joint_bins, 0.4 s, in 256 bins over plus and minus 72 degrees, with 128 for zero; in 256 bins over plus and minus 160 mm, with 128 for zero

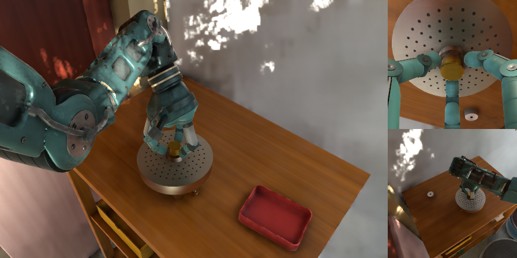R joints -23 24 71 -37 -112 -70, 475 104 115, 0 0 -100, 9 100 0, 34, tips 0 -25 152, 22 13 152, -22 13 153. Torso joints 841. Camera 152 -213 583, 57 46 -68, 64 -77 0

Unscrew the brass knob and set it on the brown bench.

126 120 140 123 146 98 20 128 132 127 124 125 127 132 126 127 128
